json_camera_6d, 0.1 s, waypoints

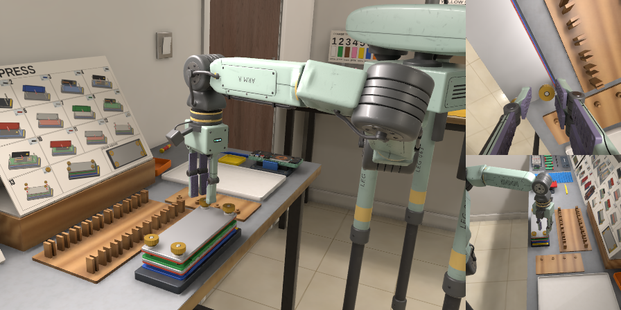R -58 75 922, -4 95 30, -59 -26 76, 35. Base. Camera 1306, 3 -95 -31
{"arm": {"position": [-0.058, 0.075, 0.922], "rotation": [-0.807, 0.151, -0.571, -0.589, -0.265, 0.764], "gripper": 0.035}, "base": [0.000, 0.000, 0.000]}

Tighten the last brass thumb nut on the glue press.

{"arm": {"position": [-0.057, 0.084, 0.932], "rotation": [-0.543, 0.247, -0.803, -0.839, -0.194, 0.508], "gripper": 0.035}, "base": [0.000, 0.000, 0.001]}
